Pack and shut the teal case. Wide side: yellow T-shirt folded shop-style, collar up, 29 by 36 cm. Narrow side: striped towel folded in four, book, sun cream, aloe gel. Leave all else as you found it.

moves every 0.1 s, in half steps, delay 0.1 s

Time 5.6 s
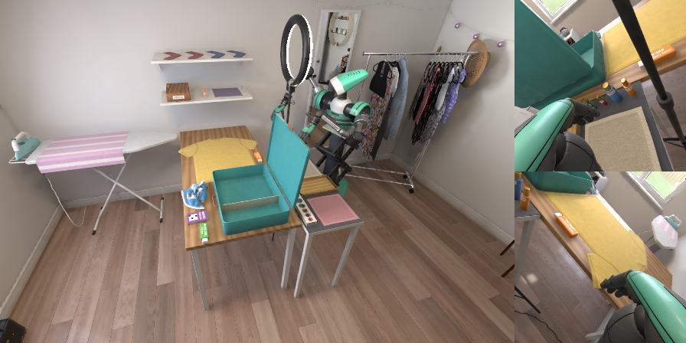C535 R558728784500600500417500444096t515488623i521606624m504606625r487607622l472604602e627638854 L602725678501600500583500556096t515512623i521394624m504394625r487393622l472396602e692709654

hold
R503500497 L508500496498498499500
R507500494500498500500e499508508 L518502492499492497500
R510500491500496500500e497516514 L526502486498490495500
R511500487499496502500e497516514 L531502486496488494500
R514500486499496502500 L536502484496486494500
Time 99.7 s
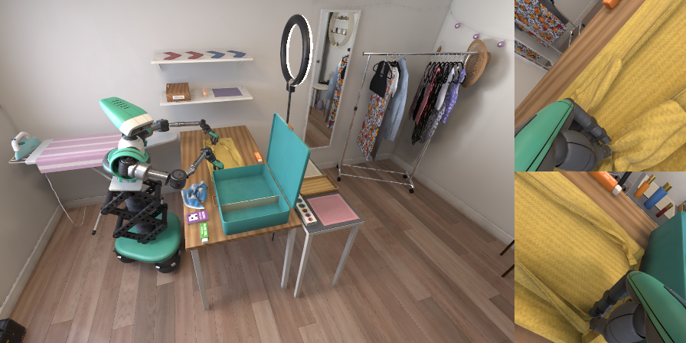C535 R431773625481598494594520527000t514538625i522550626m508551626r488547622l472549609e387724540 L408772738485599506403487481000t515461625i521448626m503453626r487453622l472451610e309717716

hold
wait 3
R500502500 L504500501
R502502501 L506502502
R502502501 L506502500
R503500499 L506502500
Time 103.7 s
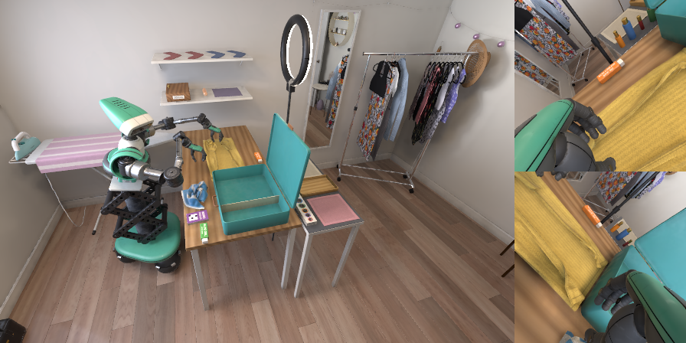C535 R403732609507599485590500543035t515522624i521572625m504572625r487572622l472574610e388707524 L425735686499600500403499476035t515478624i521429626m504428625r488428621l472426609e325710710

R488490493 L504494482
hold
L500498500
hold
R498500499
B504499500
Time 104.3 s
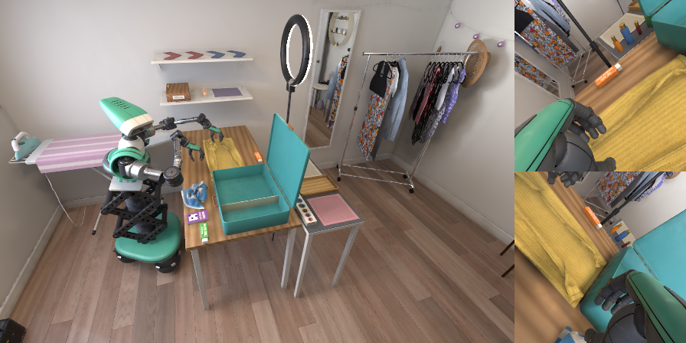C535 R401730608508598484590500544035t515522624i521572625m504572625r487572622l472574610e388706523 L426734683500600500403500476035t515478624i521429626m504428625r488428621l472426609e327709709

B510498500
B518496500
B524495501
B529494501
B532494501
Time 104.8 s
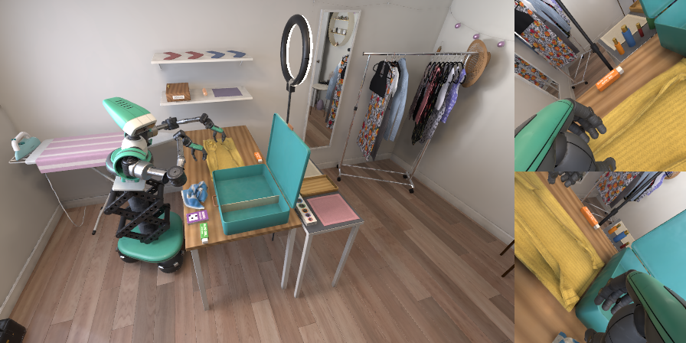C535 R407730608508598484590500544035t515522624i521572625m504572625r487572622l472574610e395706524 L433733683500600500403500476035t515478624i521429626m504428625r488428621l472426609e334709709

B533494501
B532494501
B530494500
B527494500
B521495500
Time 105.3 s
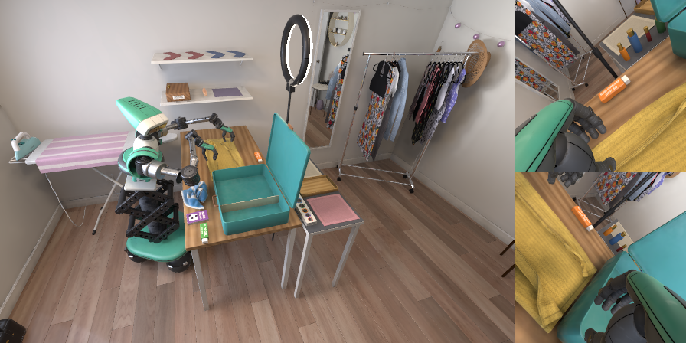C535 R426730610508598484590500544035t515522624i521572625m504572625r487572622l472574610e413706525 L451734685500600500403500475035t515478624i521429626m504428625r488428621l472426609e351709711

B514497501
B507499500
hold
hold
hold
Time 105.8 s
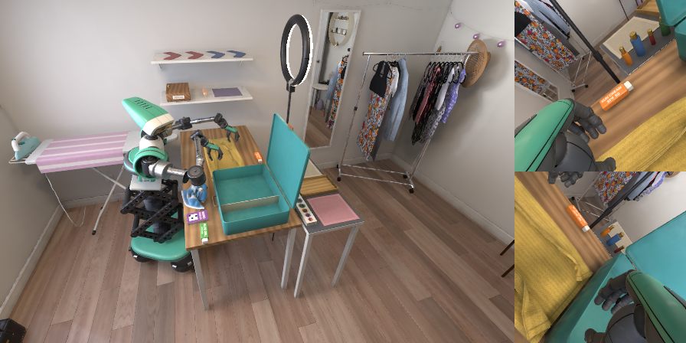C535 R432730611508598484590500544035t515522624i521572625m504572625r487572622l472574610e420706526 L457734686500600500403500475035t515478624i521429626m504428625r488428621l472426609e358709712

hold
hold
hold
hold
R497504503498500499500 L505502487
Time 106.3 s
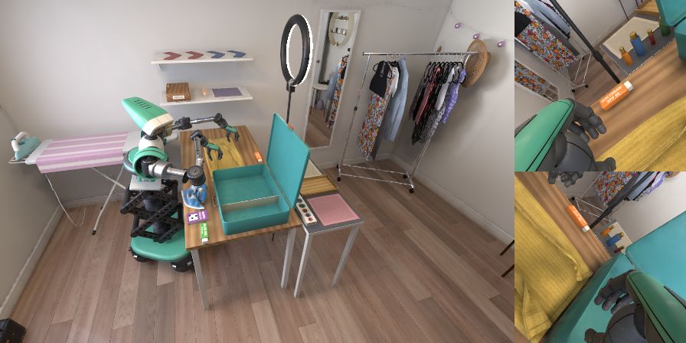C535 R432730611508598484590500544035t515522624i521572625m504572625r487572622l472574610e420706526 L457734686500600500403500475035t515478624i521429626m504428625r488428621l472426609e358709712

R496510505495502496500e504488508 L510504474
R495516507493502495500e504482512 L517508461498500499500
R494518511492502493500e504482517 L522510453
R491524512490504492500e505478527 L524512441499498497500
R491528514490506492500e505472527 L527512433499498497500
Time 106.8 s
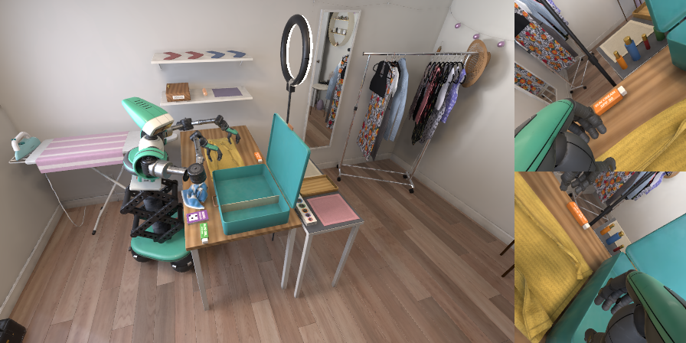C535 R431733612511597480590499543035t515522624i521572625m504572625r487572622l472574610e421703529 L461735678500600499403500475035t515478624i521429626m504428625r488428621l472426609e363710708

R490530515488506491500e505470532 L531514428496498499500
R492532516488504491500e503472537 L532514425
R490536515486504491500e504476542 L530516424499498497500
R491538514486504491500e502478548 L532514425499498497500
R491542514488504491500e499480549 L532518425497500497500
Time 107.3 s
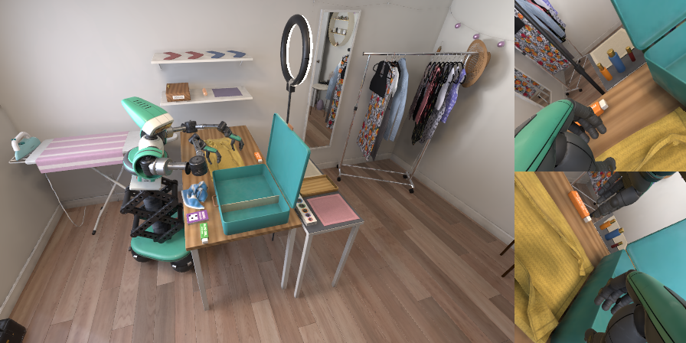C535 R429742616518593468592496539035t515522624i521572625m504572625r487572622l472574610e422696539 L469739658502600497404501474035t515478624i521429626m504428625r488428621l472426609e374711697

R491544512490504492500e497478544 L532518425497500497500
R495546509492504493500e495482541 L531524428497498497500
R495548507493502495500e495486537 L528534431
R497548503494502498500e498502527 L524550441
R500546500e500516517 L520558452499500497500
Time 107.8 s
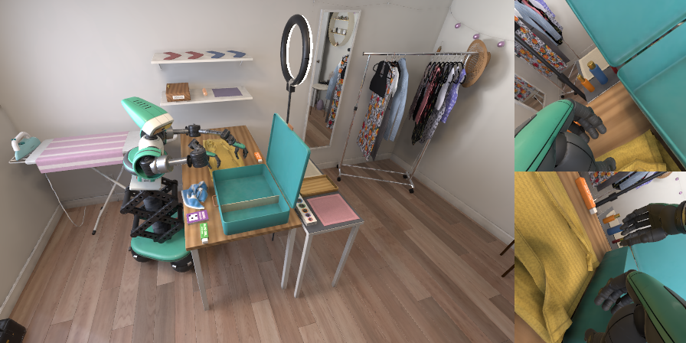C535 R428755618523588459593493536035t515522624i521572625m504572625r487572622l472574610e421691551 L478746638503600495404502473035t515478624i521429626m504428625r488428621l472426609e383713683

R500544500499500497500 L512566468
R500538500499500497500 L506562483
R498532499 L501558492
R498528499498500499500 L500550494
R501522498 L502538494
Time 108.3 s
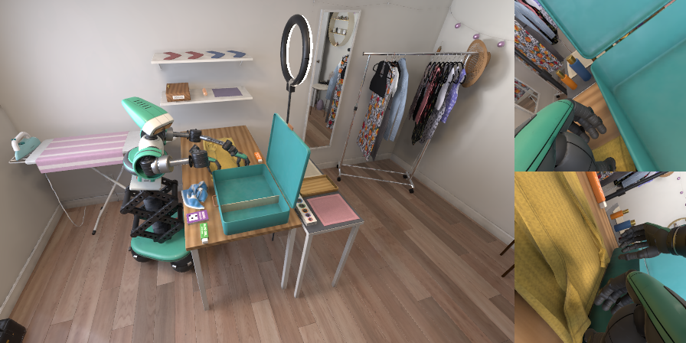C535 R428766618524587456593492536035t515522624i521572625m504572625r487572622l472574610e421696554 L481763630504600494404502473035t515478624i521429626m504428625r488428621l472426609e385720675

R501516498 L501526496
R498508499 L499514497
L498504499
hold
R500498500
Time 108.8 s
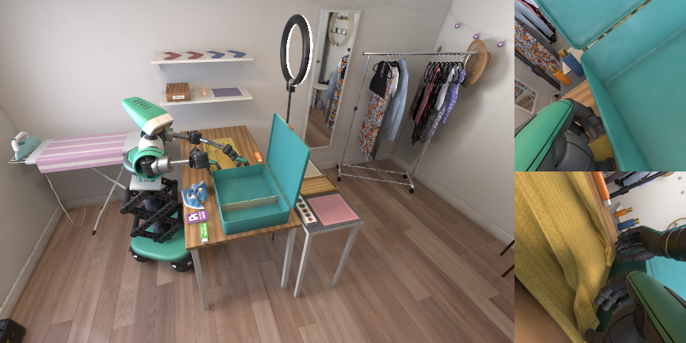C535 R428770618524586456593492536035t515522624i521572625m504572625r487572622l472574610e421698555 L481769629504600494404503473035t515478624i521429626m504428625r488428621l472426609e385723674

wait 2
R500502500 L500502500
R501508498 L501508498
R499512497 L501512496501498503500
R499514497 L501514496
R501516496 L501514496501500503500
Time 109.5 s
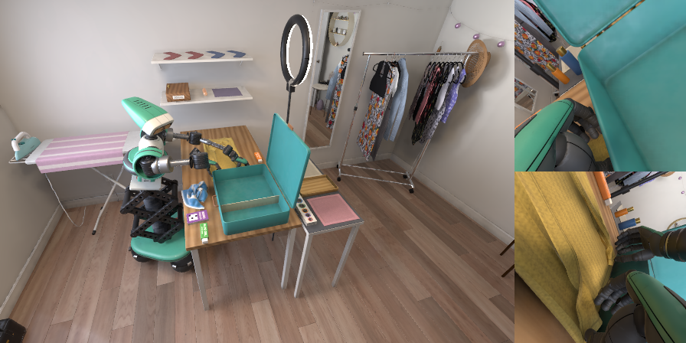C535 R428772618524586456593492536035t515522624i521572625m504572625r487572622l472574610e421699555 L482771629503600495404502472035t515478624i521429626m504428625r488428621l472426609e385723673

R501516496 L499516497
R501516498 L499516497502500501500
R499514497e500502504 L501516498504500501500
R499512497e500498504 L501512496e505496493
R501510498 L501508498
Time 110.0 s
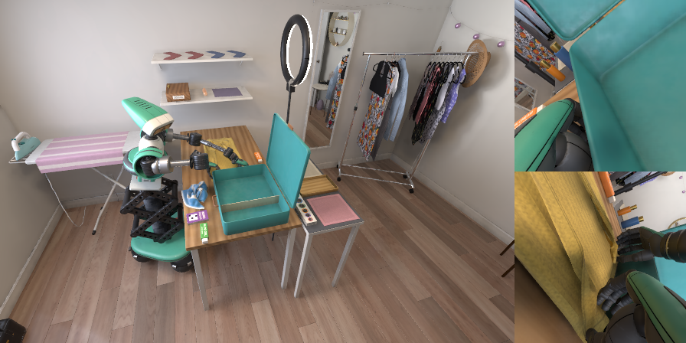C535 R428775617524586456593492536034t514523624i521572625m504572625r487572622l472574610e421701555 L482776628502600497404501472035t515478624i521429626m504428625r488428621l472426609e385725671

hold
R501508496t502498501 Lt500500501
Rt503498501
Ri501499500 Lt501500501
Rt504497501
hold
Rt505496501
hold
R503508497t503502501i500495500m500495500r500495500l500497500 L500508500t501494500i500506500m500505500r500505500l500505500
R505508498t502503501 L498508499500500500500
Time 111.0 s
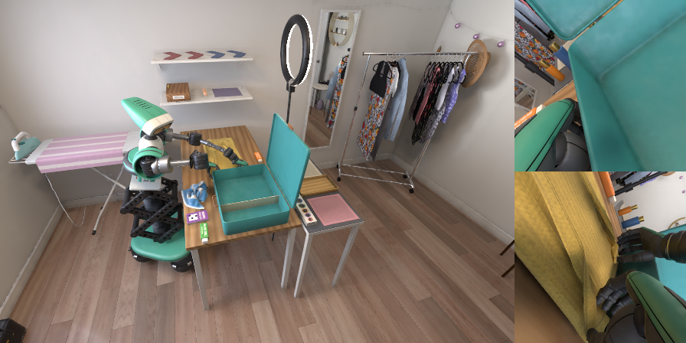C535 R428776617524586456593492536033t513523624i522571625m504571625r487572622l472574610e421701556 L482776628502600497404501472034t514477625i521429626m504428625r488428621l472426609e386724670

R507508498t502504500i500495500m500495500r500495500l500496499 L496508499t501494500i500506500m500505500r500505500l500505500
Rt502505500i500495500m500495500r500495500l500495499 L497508501t501494500i500506500m500505500r500505500l500505500
R509508499t503505500i500495500m500495500r500495500l500495500 L497508501t501494500i500506500m500505500r500505500l500505500
R509508499t503505500i500494500m500495500r500495500l500495500 L496508500t501494500i500506500m500505500r500505500l500505500
R507508498t503506500i500494500m500495500r500495500l500495500 L496508499t501493499i500507499m500505500r500505500l500505500
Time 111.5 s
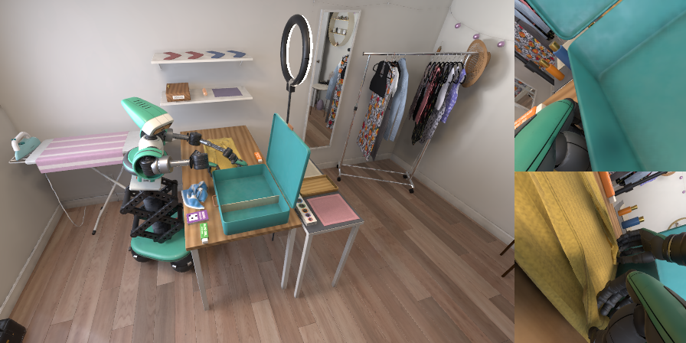C535 R429776617524586456593492536022t512527624i521564626m504563626r487563622l472567609e421701556 L480776628502600496404501472018t514471625i521439626m504437625r488437622l472435609e385724671

R507508498i500494500m500494500r500495500l500495500 L498508499t501493499i500507499m500505500r500505500l500505500
R509508499t504502500i500493500m500494500r500494500l500495500 L497508501t501493500i500506500m500505500r500505500l501505500
R509508499i500498499m500494499r500494500l500495500 L496508500t501494500i500505500m500505500r500505500l501505500
R507508498m500494499r500494500l500495500 L496508500t501493500i500506500m500505500r500505500l500505500
R507510498m500494500r500494500l500495500 L496508499t500492499i500507498m500506499r500505500l500505500
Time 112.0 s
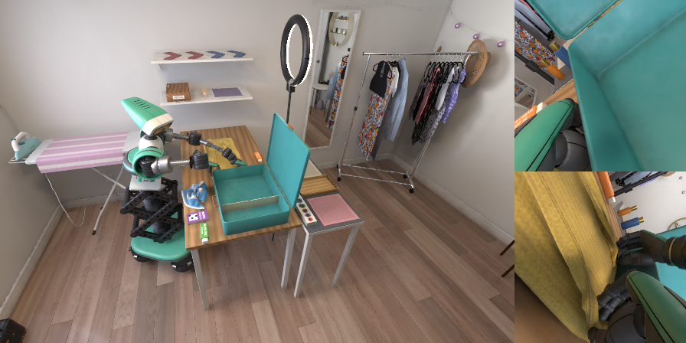C535 R430776618525586456593492536016t512526625i521558626m504554625r487554622l472559609e421701556 L479775627502600497404501472005t515465625i521446626m504443626r487444622l473443609e385724672

R509508499m500495500r500494500l500495500 L496508499t500497499i500507498m500506499r500506500l500505500
R509508499m500495500l501495500 L494510500i499503499m500507499r500506500l500505500
R509508499t505519496i499494498m500497498r500500499 Lm500507499l500504500
Rt507534489i499486495m501494496 Lt501495499m500505499r500503499
Rt508543480i499480492m501491494r500501500l500499500 Lt502481494i499510496m500505497
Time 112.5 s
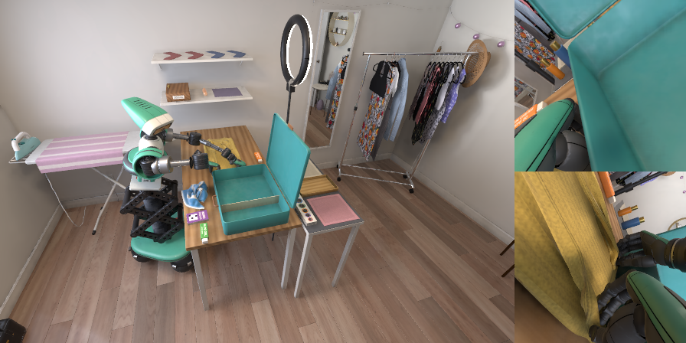C535 R431776618524586456593492536005t512533624i521556624m504548625r487548621l473551609e421701556 L478776627502600497404501472003t514465625i521447626m504448627r487452622l472450609e385725673

Ri499482492m501489494l500499500 Lt504467485i499518492m501508494
Rt507534482m501487493r500498500l500498500 Lt507456476i498524488m501512492
Rt507533482m502485492
Rt507532483i494485493m503484492 Lt508458477m502513493
hold
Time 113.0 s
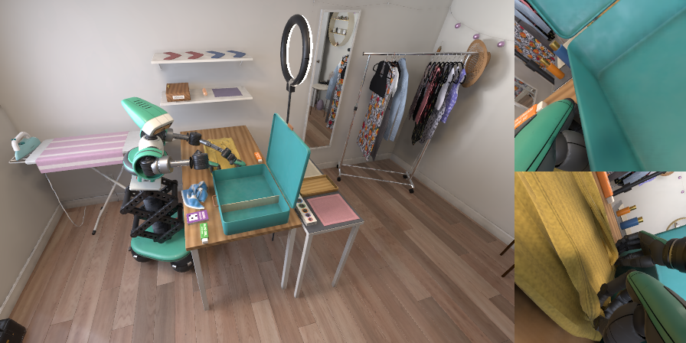C535 R432776618525586456593491536000t512543621i526551623m501552626r487547621l473549609e421700555 L478776627502600497404501472000t514461624i521447626m501449625r487453621l472451609e385725673

Ri495484493m504484492
Ri499481491 Lt507459477i497526488
R501506498 Lm503512494
Rt508530483m502482490 Li497526487
Lt506458477
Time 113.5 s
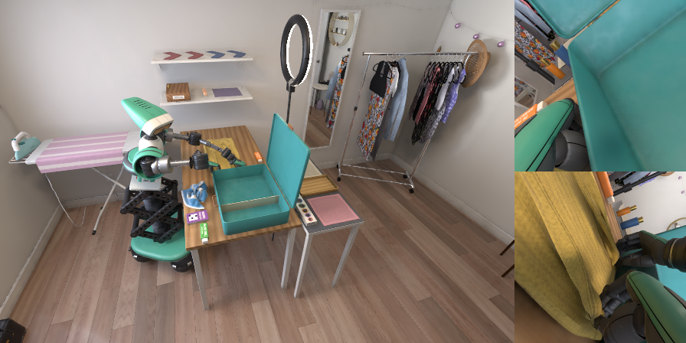C535 R432776618525586456593491536000t512544621i523552624m504553628r487547621l473549609e421701556 L478776627502600497404501472000t514461625i522448626m503449625r487453621l472451609e385725673

R500502500 L500502500m502513493
R500492500i497481491 L500492500
R500480500 L499480502
R499466502 L499466502i496527487
R497460501 L497458501
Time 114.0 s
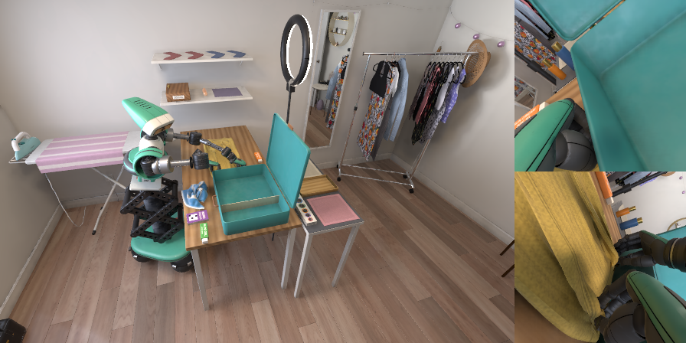C535 R432773618524586456593492536000t511544621i522553625m502552628r487547621l473549609e421700555 L478773627502600497404501472000t514459624i522446627m502450625r487453621l472451609e385724674

R497458501 L497458501
R499460502e498474495 L499460502
R499462502 L499460502
R499466502 L499466502
R497476501 L497478501
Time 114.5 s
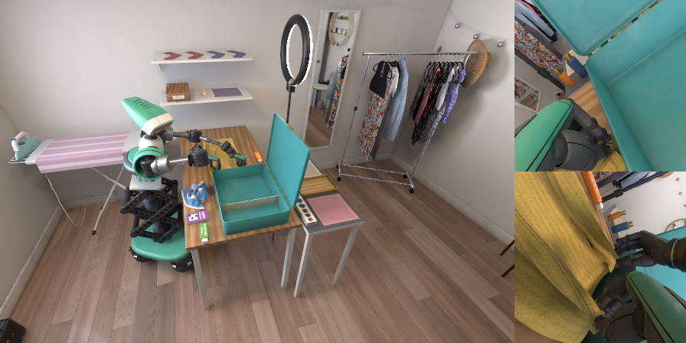C535 R431762619524586456593492536000t511544621i522553625m502552628r487547621l473549609e421694553 L478762628502600497404501472000t515459624i523447627m502450625r487453621l472451609e385719675

R500484500 L499486502
hold
L500498500
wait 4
L501498498
R498492499 L501490498500502500500
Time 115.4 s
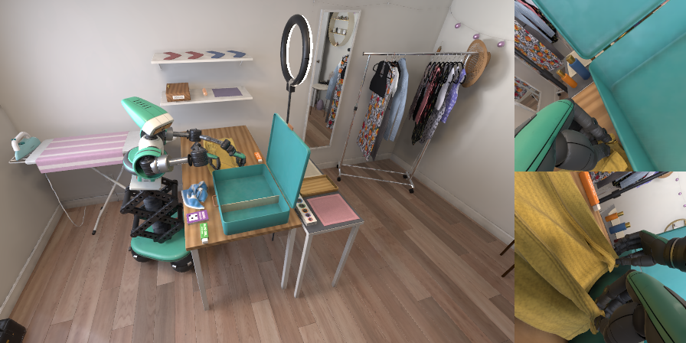C535 R431759619524586456593492536000t511544621i522553625m502552628r487547621l473549609e421692553 L478759628502600497404501472000t515459624i523447627m502450625r487453621l472451609e385718675

R494480498 L502480501501504498500
R493472497502500501500 L504472501501506496500
R491466495e499478487 L504466500501508496500
R491458495502500501500e495464490 L504458500501510496500
R488452493503500503500e492452488 L504452500501510496500e503476510
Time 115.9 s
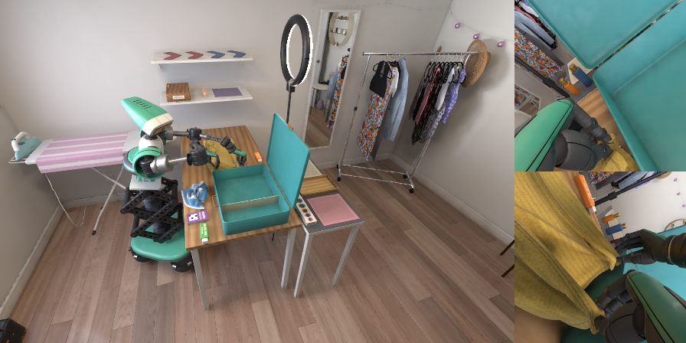C535 R430753618524587457593492536000t511544621i522553625m502552628r487547621l473549609e421689551 L479752628504600497403503477000t515459624i523447627m502450625r487453621l472451609e386716676

R488448491503500503500e488450485 L505446498500512494500
R489442489504500501500e484442481 L507442494500514494500e498488506
R490442486504500501500e484452475 L505444491502514494500e503478497
R494444483504498501500e489468466 L507444488502512494500e504470495
R498446478503498503500e491478460 L509446482500512494500e505472491
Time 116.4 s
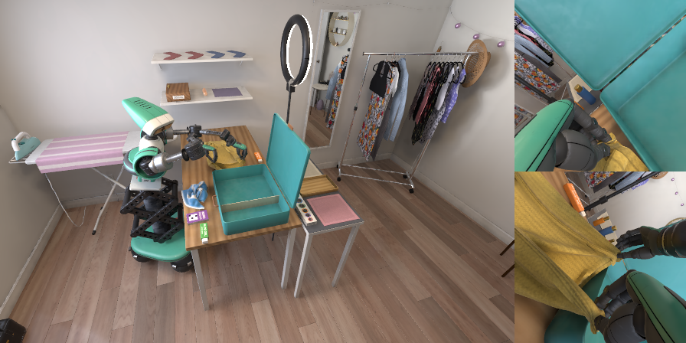C535 R427738615523589460593492536000t511544621i522553625m502552628r487547621l473549609e417676546 L481737627509600498401509489000t515459624i523447627m502450625r487453621l472451609e386711677

R499448474503500503500e493484457 L508448478501514492500
R503446474506500502500e490486458 L509448476501514492500
R504448472506500502500e489488455 L507450475500514494500
R505450470506500502500e486488456 L508450473501514492500
R506452468504500501500e485488454 L507450470501514492500t506460477
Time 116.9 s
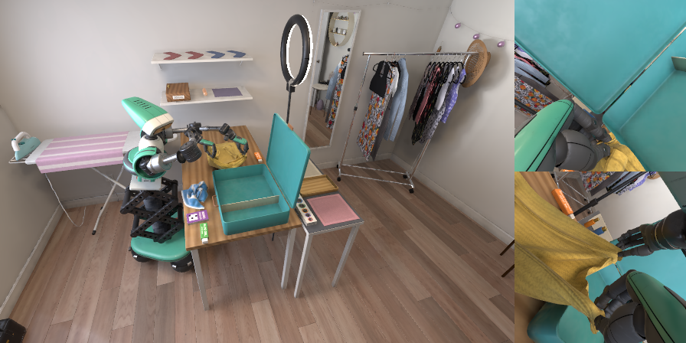C535 R428724608521591465593493536000t511544621i522553625m502552628r487547621l473549609e415671534 L483724621515599497401515502000t515459624i523447627m502450625r487453621l472451609e388704674

R506450468504500501500 L507452470501514492500
R505452470504500501500 L507452470503514493500
R505456474504500501500 L507456475502512494500
R505462476503500503500 L507462477500510494500
R504468478504500501500 L507468481500508496500
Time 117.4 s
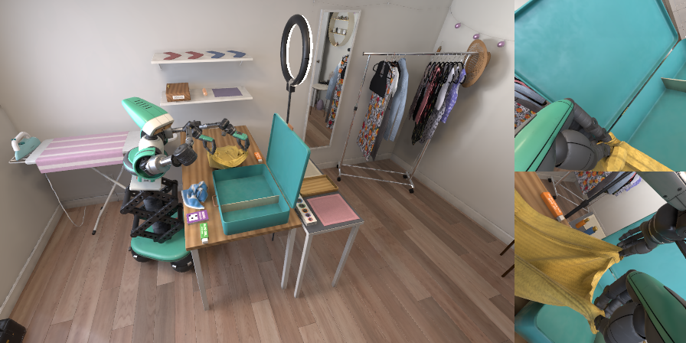C535 R429711601519593468593493536000t511544621i522553625m502552628r487547621l473549609e411669523 L486711613521598496403521514000t515459624i523446627m502450625r487453621l472451609e389698669

R503472482 L504472484500508496500
R503478486502500501500 L502478488501506496500
R502484490 L502484490501504498500
R500490494 L500490494
L501496498501502498500
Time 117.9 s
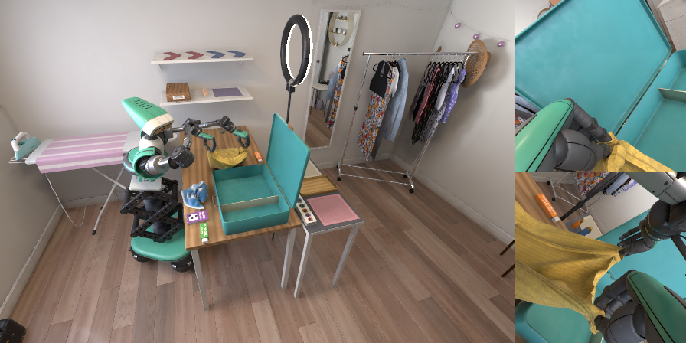C535 R430705597519594470593493536000t511544621i522553625m502552628r487547621l473549609e409669517 L487705609523597495405524519000t515459624i523446627m502450625r487453621l472451609e390695665

hold
L499500502500500500500
hold
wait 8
R503496493 L503494491
R508492484 L509492482500502500500
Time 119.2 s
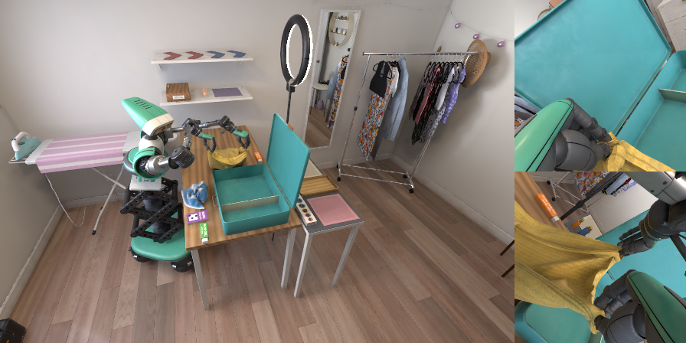C535 R430705597519594470593493536000t511544621i522553625m502552628r487547621l473549609e408669517 L487705609524597495405524520000t515459624i523446627m502450625r487453621l472451609e390695665

R513488477502500501500 L512488474e502476471
R514488473 L514488473500502500500e499468470
R515486471 L516486470500504500500e501466458
R514488473 L516486474e500470455
R506492496502496501500 L506490500500500500500e497478490
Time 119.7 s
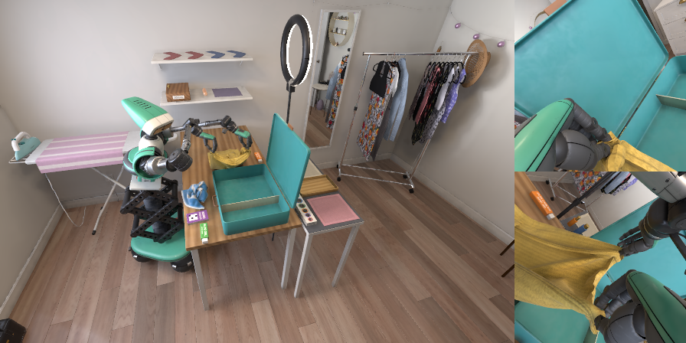C535 R434702591518594471593493536000t511544621i522553625m502552628r487547621l473549609e406671511 L491702603523597495405524522000t515459624i523446627m502450625r487453621l472451609e390689657

R496496522504494501500 L495496530499496502500e496486528
R488502545505492504500 L489500553501492503500e493500548
R484506554505492504500 L485504563500492504500
R483506558507492503500e512488536 L483504564500492504500
R480508559507490505500e511488538 L481504563500490504500
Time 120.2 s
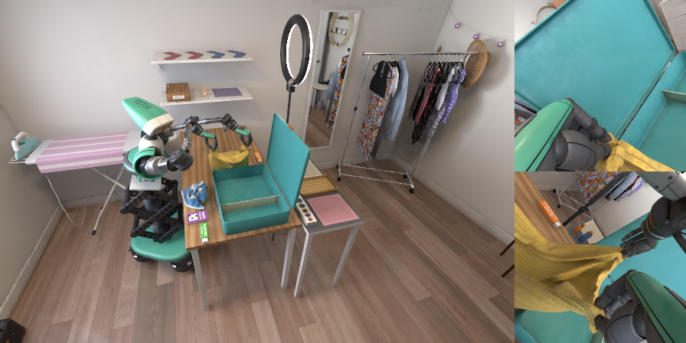C535 R433702597518595475591494541000t511544621i522553625m502552628r487547621l473549609e408671514 L490702611521598496404522518000t515459624i523446627m502450625r487453621l472451609e389687663

R479508563507490505500e513490541 L479504567500490504500
R478510564509490505500 L480506571502490507500
R479510567509490505500i498480490 L481508574502490507500
R480512565509488505500 L482510572500490506500
R480514565509488505500 L480510571500490506500
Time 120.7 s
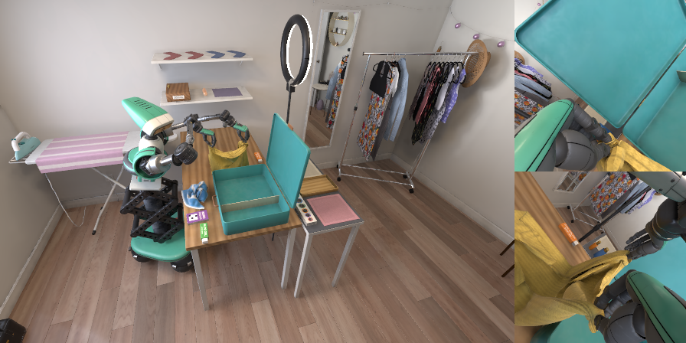C535 R427705615515597483587495548000t511544621i521553625m502552628r487547621l473549609e411668526 L484704630517599498402517509000t515459624i523446627m502450625r487453621l472451609e385688677

R480514565509488505500 L480510570500490506500
R480514565509488505500e507502543 L480512570500490504500e475502544
R481516563509488505500e505502543 L480516570502490505500
R481518563508488507500e509510540 L480516570500490506500
R481520563508488507500e508512541 L480518570500490506500
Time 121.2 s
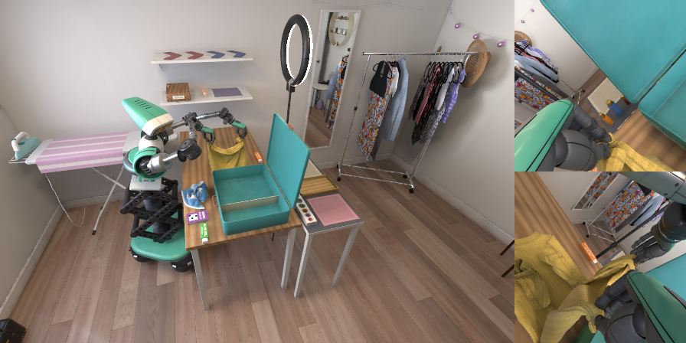C535 R422709633511599492582496558000t510544621i520553625m502552628r487547621l473549609e414669538 L479707649513599500401513499000t515459624i523447627m502450625r487453621l472451609e379690690

R481520561508488507500 L480518570500490506500
R481522561508488507500 L480522570500490506500
R481526561508488507500 L479524567500490504500
R482528559508488507500 L480528565500490504500
R483532558510488508500 L483532564500490506500
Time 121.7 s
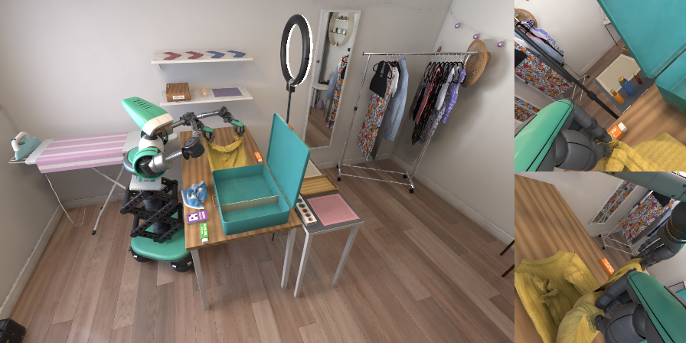C535 R416716651505600499575497566000t510544621i520553625m502552628r487547621l473549609e416674551 L473713669508600500401508490000t515459624i523447627m502450625r487453621l472451609e372694700

R484534556510488508500e502520535 L483534564500490506500
R484538554508488507500 L484538560500492504500
R484540554508488507500 L483542558501492503500
R485544552508488507500 L484546556499492502500
R486546548508488507500 L484548554499492502500e473514522
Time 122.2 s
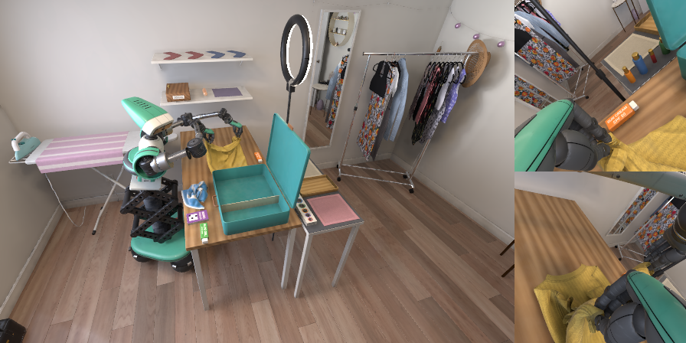C535 R411726666497600506567497574000t510544621i520553625m502553628r487547621l473549609e417681561 L468724686503600501402503481000t515459624i523447627m502450625r487453621l472451609e365699707

R487550546508490507500 L486552550499492502500
R488552545508490507500 L487554546499492502500
R489552541507490509500 L487554546499492502500
R488550538507490509500 L488552545501492503500
R489546536508490507500 L490550539501494503500
